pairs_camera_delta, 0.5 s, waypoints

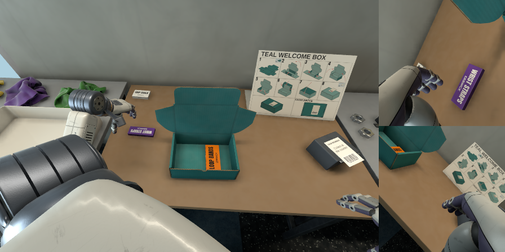R 426 254 456, -5 47 88, -23 -86 45, 96, tips 15 -12 123, 21 106 124, 4 107 125, -13 107 121, -28 104 102. L -263 -13 727, -20 58 79, -52 62 -59, 87, tips 15 4 124, 21 -98 125, 4 -98 125, -13 -98 122, -27 -97 106. Base. Head 40 50. Camera 668, 0 -64 -77

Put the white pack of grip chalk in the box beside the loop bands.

R: position x=+0 y=+0 z=+0 thumb thumb_x=+0 thumb_y=+0 thumb_z=+0 index index_x=+1 index_y=+1 index_z=+0 middle middle_x=+0 middle_y=+0 middle_z=+0 ring ring_x=+0 ring_y=+0 ring_z=+0 little little_x=+0 little_y=+0 little_z=+1 | L: position x=-9 y=-125 z=+139 rotation rx=+2.8 ry=-12.1 rz=-10.3 grip=-1 thumb thumb_x=+0 thumb_y=-1 thumb_z=+0 index index_x=+0 index_y=+0 index_z=+0 middle middle_x=+0 middle_y=+0 middle_z=+0 ring ring_x=+0 ring_y=+1 ring_z=+0 little little_x=+0 little_y=-1 little_z=+0 | base forward=+0 left=+0 turn_left=+0.0
